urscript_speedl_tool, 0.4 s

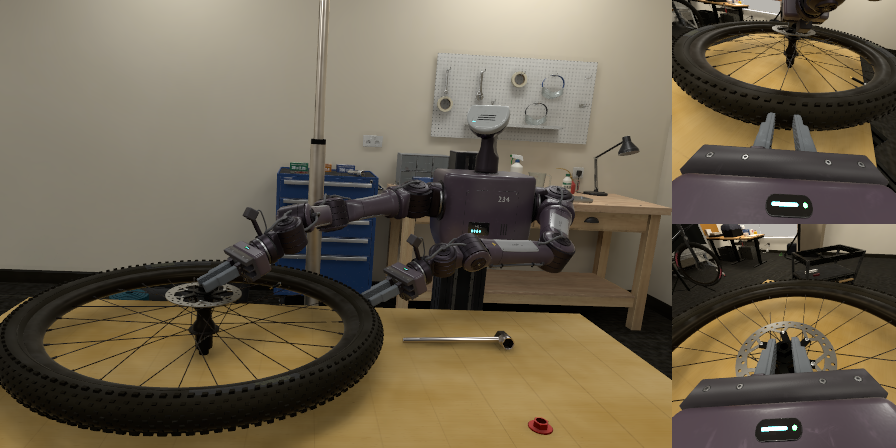R -245 339 1010, -75 40 -52, -57 -1 82, 21. L 102 402 1147, -84 37 -39, -42 0 91, 25. Camera 491, 1 20 98, 100 -5 0

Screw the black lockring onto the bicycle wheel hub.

speedl(in_tool([-0.001, -0.002, -0.002, -0.49, 0.00, 0.19]), a=5) # right
rq_move(183) # right
speedl(in_tool([-0.001, 0.000, 0.001, 0.00, 0.00, 0.00]), a=5) # left
rq_move(197) # left
